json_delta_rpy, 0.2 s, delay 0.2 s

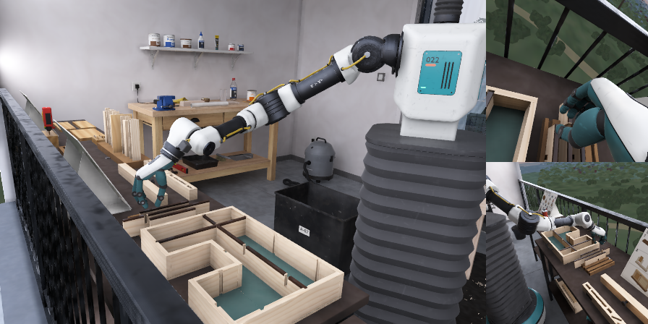R 394 -683 116, 9 7 -99, 69 -73 1, 17, tips 15 31 124, 21 63 126, 4 63 125, -13 63 121, -27 65 109. Base. Camera 1127 -64 509, -87 -40 -28, -43 90 3

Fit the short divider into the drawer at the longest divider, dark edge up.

{"arm": {"position": {"x": -19.3, "y": -8.5, "z": 0.5}, "rotation": {"roll": 0.7, "pitch": -0.7, "yaw": -13.3}}}
